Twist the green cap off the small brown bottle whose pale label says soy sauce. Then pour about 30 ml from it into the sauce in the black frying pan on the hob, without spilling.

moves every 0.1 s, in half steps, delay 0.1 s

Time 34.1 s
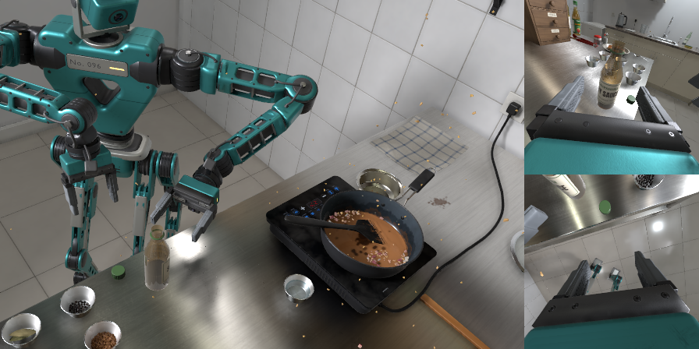C540 R434707450513597481419500441080e356648480 L480707438462517409408500539094e549671537

hold
hold
hold
hold
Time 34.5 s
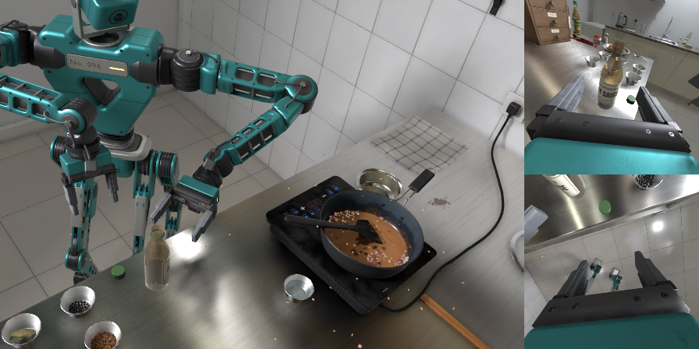C540 R434707450513597481419500441080e356648480 L480707438462517409408500539094e549671537

hold
hold
hold
hold
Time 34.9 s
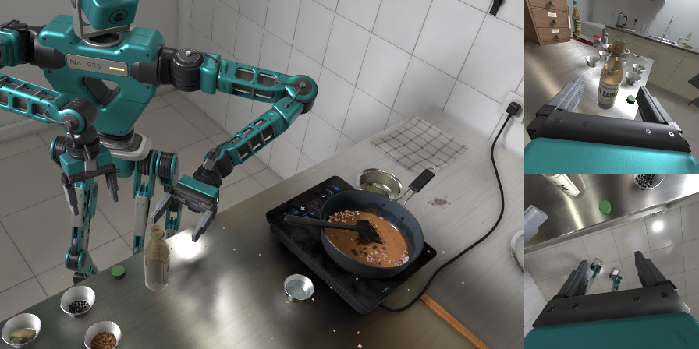C540 R434707450513597481419500441080e356648480 L480707438462517409408500539094e549671537

hold
hold
hold
hold
